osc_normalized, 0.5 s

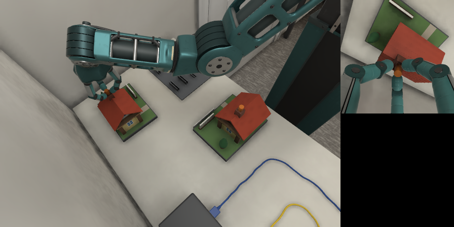R 515 -331 976, 6 -5 -100, -11 99 -5, 18, tips 0 -16 152, 15 9 151, -15 9 152. Base. Camera 493 116 1464, -17 -46 -87, -83 55 -13

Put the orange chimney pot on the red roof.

[-0.023, 0.007, 0.098, -0.022, -0.021, 0.000, 0.62, 0.000, -0.008, 0.000, -0.009, 0.001, 0.001, 0.000, 0.000, 0.000, 0.000, 0.000, 0.000]
